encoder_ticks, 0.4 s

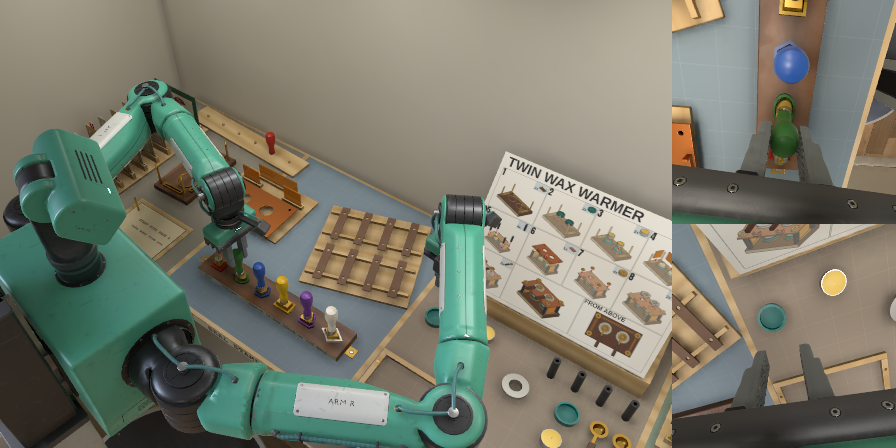R joints 92 57 -80 96 -88 101 -141, 603 -361 145, 0 0 -100, 0 -100 0, 32. L joints 91 26 -85 130 -86 93 -163, 370 44 96, 0 -1 -100, -100 -5 0, 25. Torso joints 552. Base. Camera -100 -763 1166, 47 49 -73, 71 -70 -1
3091,2694,1139,3138,1046,3201,446,32,3084,2349,1083,3532,1068,3107,194,25,552,0,0,2048

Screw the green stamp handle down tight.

3091,2694,1139,3139,1046,3201,446,32,3084,2347,1082,3531,1067,3110,243,35,552,0,0,2048
